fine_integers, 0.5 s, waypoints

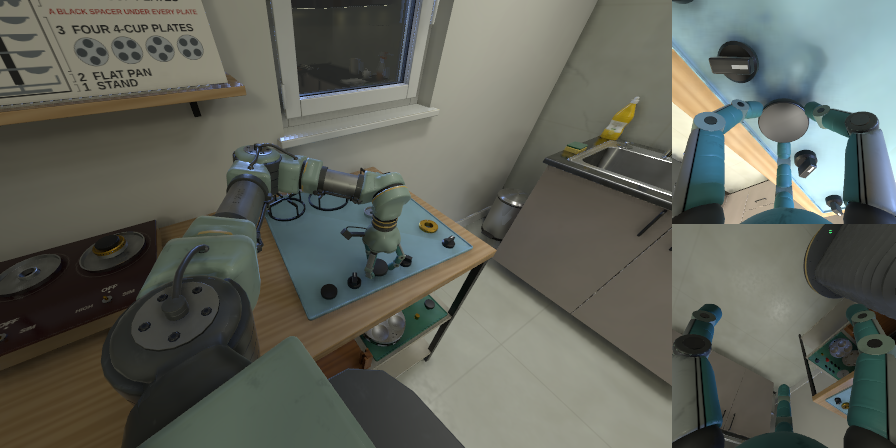R 346 -320 303, 0 0 -100, 0 100 0, 142, tips 0 -82 147, 71 41 147, -71 41 147. L 451 338 30, 0 -1 -100, 21 98 -1, 54, tips 0 34 146, 30 -17 146, -31 -18 146. Base. Head 50 40. Camera 80 66 560, 48 59 -65, 77 -64 0
34602,-31952,30295,-4,-31382,4,14210,0,-8185,14667,7075,4084,14671,-7071,4081,14674,45137,33812,3008,-3335,-31221,102,5382,0,3447,14618,3034,-1732,14598,-3062,-1762,14611,0,0,0,8810,6999

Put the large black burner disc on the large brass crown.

34574,-31972,30299,-5,-31393,-1,14210,0,-8180,14669,7068,4079,14675,-7068,4079,14675,41246,43611,9850,-287,-31666,-1546,3883,0,2166,14227,1327,-739,14036,-1263,-728,13960,-3,0,-2,8808,6999
